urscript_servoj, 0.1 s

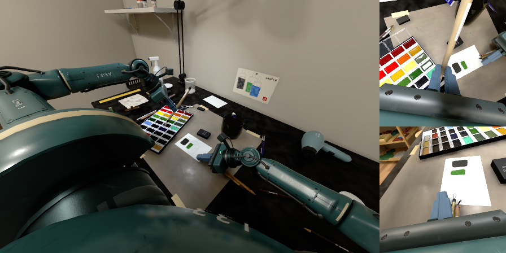R joints 68 -3 -98 75 -63 32 -57, 342 258 16, -27 80 -54, 95 32 0, 0. L joints 74 107 -75 112 -69 60 -32, 377 461 156, 45 -29 -84, -55 -84 0, 10. Torso joints 289. Base. Head 46 41. Camera 87 60 474, 52 54 -66, 72 -70 0
servoj([1.1932, -0.0520, -1.7182, 1.3025, -1.0958, 0.5641, -1.0010]) # right
rq_move(255) # right
servoj([1.2909, 1.8652, -1.3016, 1.9532, -1.2061, 1.0441, -0.5672]) # left
rq_move(233) # left
set_torso([0.289])
set_base([0.000, 0.000, 0.0000])
set_head([0.7995, 0.7224])

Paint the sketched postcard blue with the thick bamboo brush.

servoj([1.1905, -0.0543, -1.7227, 1.2960, -1.0975, 0.5664, -1.0020]) # right
servoj([1.3284, 1.8053, -1.3208, 2.0913, -1.2944, 1.0189, -0.4037]) # left
rq_move(255) # left
set_torso([0.290])
